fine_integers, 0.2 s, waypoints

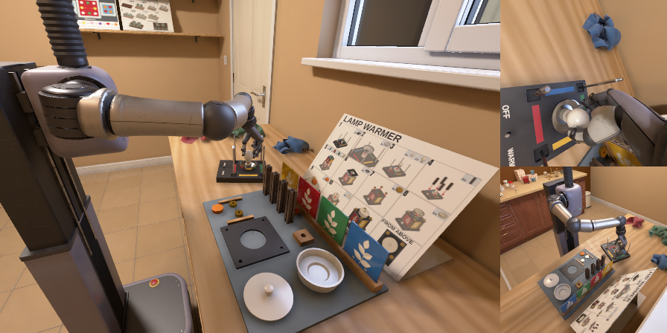R 524 39 87, -35 -17 -92, 92 13 -38, 31, tips 12 18 104, 21 61 105, 5 62 105, -8 35 47. Base. Camera 232 -715 458, 33 82 -47, 93 -36 2
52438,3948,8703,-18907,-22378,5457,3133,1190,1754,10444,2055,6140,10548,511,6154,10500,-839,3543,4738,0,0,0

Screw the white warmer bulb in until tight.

52492,3937,8721,-24459,-14550,4344,1679,1416,3088,10173,1911,5375,10390,504,5561,10341,-839,3598,4691,-13,11,5
